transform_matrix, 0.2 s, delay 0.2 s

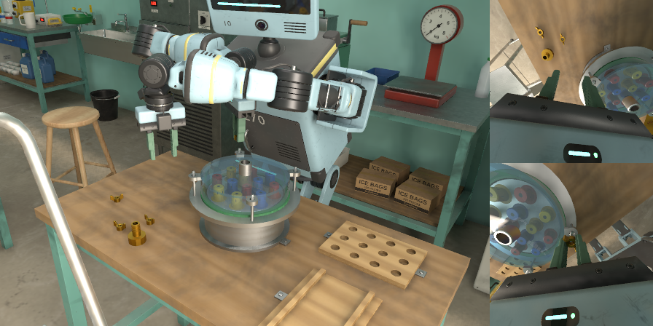R 328 59 1063, 0 -1 -100, -51 -86 1, 17. L 562 4 1075, 0 -1 -100, -88 47 0, 44. Base. Camera 1212 763 1522, -71 -55 -43, -62 79 1
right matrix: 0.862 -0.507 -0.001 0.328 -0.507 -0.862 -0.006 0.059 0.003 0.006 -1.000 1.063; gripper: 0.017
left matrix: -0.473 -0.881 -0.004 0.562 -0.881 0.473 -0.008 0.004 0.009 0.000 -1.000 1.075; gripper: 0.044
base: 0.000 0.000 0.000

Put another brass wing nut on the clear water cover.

right matrix: 0.853 -0.522 -0.003 0.327 -0.522 -0.853 -0.004 0.060 -0.001 0.005 -1.000 1.058; gripper: 0.008
left matrix: -0.354 -0.935 0.001 0.578 -0.935 0.354 -0.011 -0.048 0.010 -0.005 -1.000 1.042
